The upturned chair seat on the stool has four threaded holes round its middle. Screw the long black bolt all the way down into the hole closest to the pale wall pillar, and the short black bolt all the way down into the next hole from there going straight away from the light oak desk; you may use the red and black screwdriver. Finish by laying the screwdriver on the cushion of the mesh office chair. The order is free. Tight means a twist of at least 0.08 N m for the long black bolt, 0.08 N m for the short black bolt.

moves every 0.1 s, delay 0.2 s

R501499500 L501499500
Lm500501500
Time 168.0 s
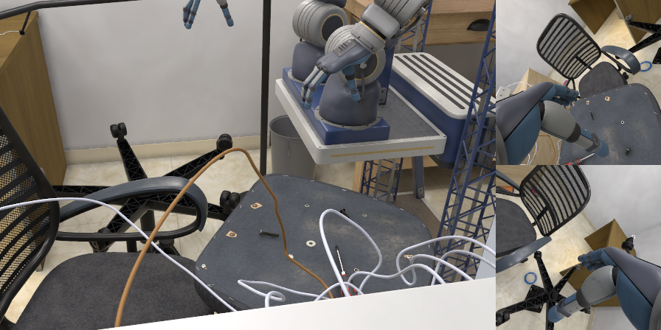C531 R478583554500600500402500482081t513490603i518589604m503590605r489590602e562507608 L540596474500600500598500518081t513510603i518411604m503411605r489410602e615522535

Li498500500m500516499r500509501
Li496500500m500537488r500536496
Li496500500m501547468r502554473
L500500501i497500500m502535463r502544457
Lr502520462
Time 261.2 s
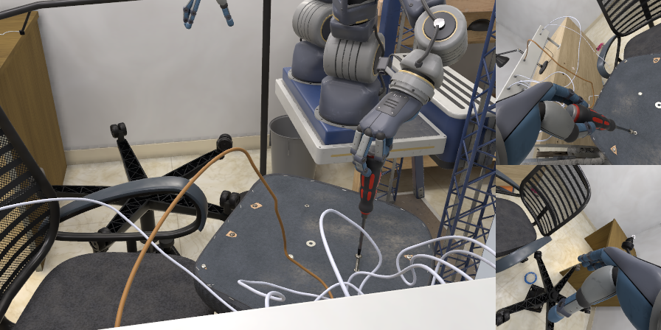C531 R478583554500600500402500482081t513490603i518589604m503590605r489590602e562506608 L549601421497600496562505578021t511481604i520448605m506445605r492464547e550511509

L501501500500522499500
L500500500500546499500
L501500500500557500500
L501500501500559500500
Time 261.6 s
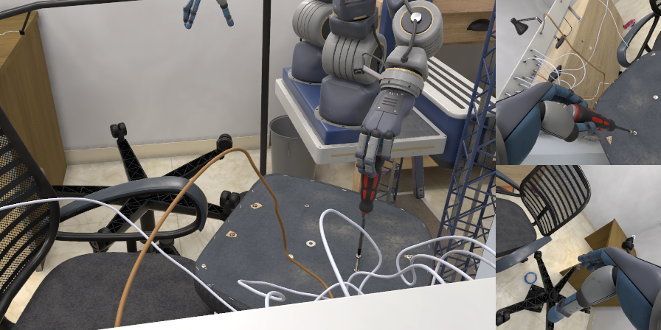C531 R478583554500600500402500482081t513490603i518589604m503590605r489590602e562506608 L549601421498600496565505576021t512481604i520448605m505446605r492464547e550513504

L501501502500559500500
L502501502500559500500e505526457
L502500501501559500500
L502500501501559500500
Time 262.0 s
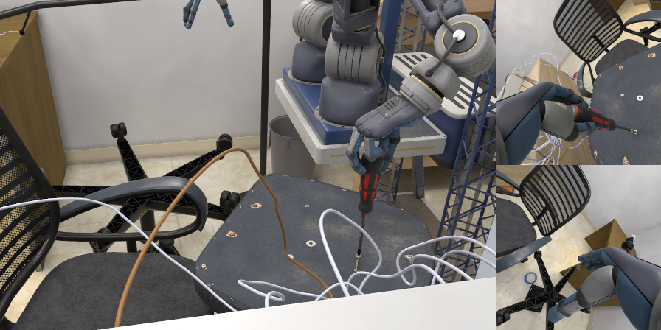C531 R478583554500600500402500482081t513490603i518589604m503590605r489590602e562506608 L549601421496600498600504499021t512480604i520447605m505446605r492464547e551523485

L502501501500558500500
L502501500500554500500
L501500500501534500500
hold
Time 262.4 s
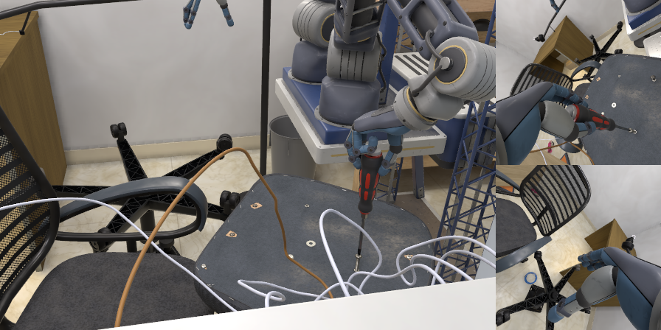C531 R478583554500600500402500482081t513490603i518589604m503590605r489590602e562506608 L549601422496600502564504423021t512480604i520447605m505446605r492464547e549533473

Lt503478493i498508497m500514493
hold
hold
L501499500
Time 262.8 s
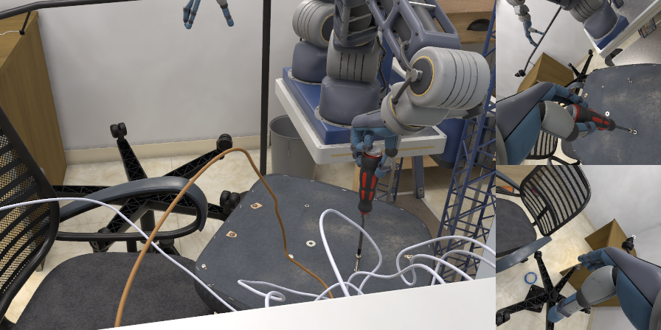C531 R478583554500600500402500482081t513490603i518589604m503590605r489590602e562506608 L549601422497600504547505412021t512481604i520447605m505446605r492464547e548534472

L501498501500496500500
L500498501500476500500
L500498501499455500500
L500498500499444501500e510476524
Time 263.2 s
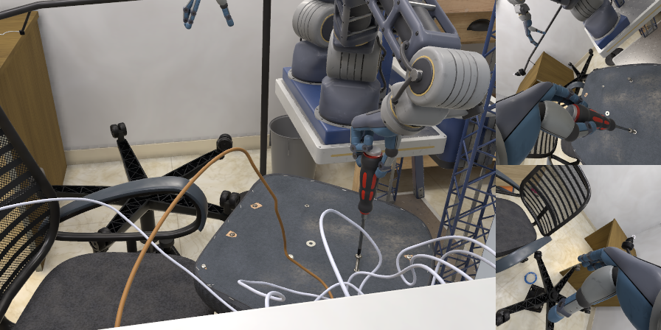C531 R477583554500600500402500482081t513490603i518589604m503590605r489590602e562506608 L549601422497600504553505415021t513481604i520447605m506446605r492464547e549533473

L500498500500442501500
L501498500500442500500
L500498500500442500500
L500498500500442501500
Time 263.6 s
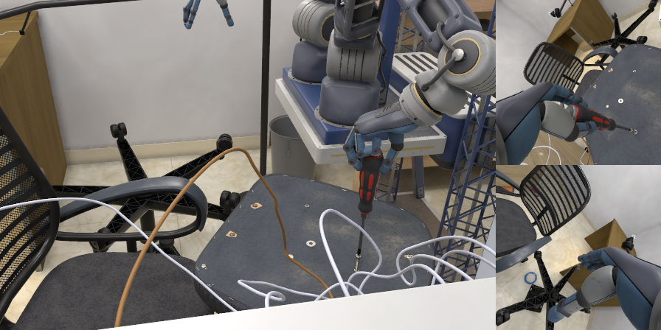C531 R478583554500600500402500482081t513490603i518589604m503590605r489590602e562506608 L549601421496600500598504482021t513481604i520447605m506446605r492464547e551522485

L500499500499443500500
L501499500499443500500
L502499500500446500500
L502500500500466500500
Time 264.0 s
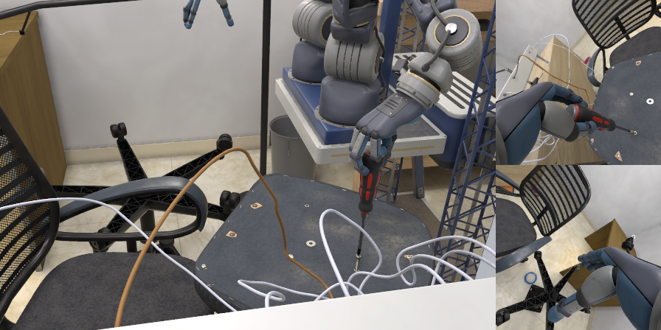C531 R478583554500600500402500482081t513490603i518589604m503590605r489590602e562506608 L549601421497600496577505563021t513481604i520447605m506446605r492464547e550512505

L501500499499492500500
L500500499500523499500
L500500500500547499500
L501500501500557500500e504518456
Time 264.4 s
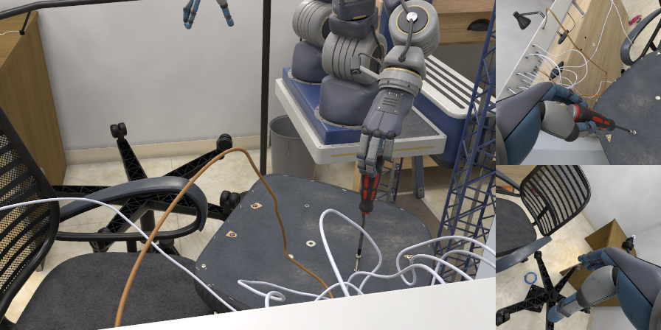C531 R478583554500600500402500482081t513490603i518589604m503590605r489590602e562506608 L549601421498600495551505586021t513481604i520447605m506446605r492464547e549511507

L501500502500559501500
L502500502500559500500
L501500501500558500500
L501500501500558501500
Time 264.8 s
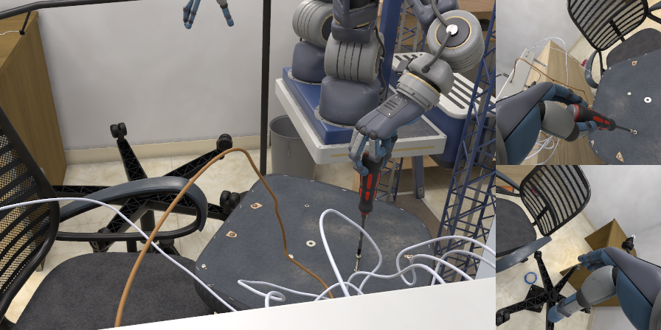C531 R478583554500600500402500482081t513490603i518589604m503590605r489590602e562506608 L549601421496600498598504520021t513481604i520447605m506446605r492464547e551520489

L502500501501558501500
L502500501501558500500
L501500500500554500500
L501500500500533500500t500478493m499513494
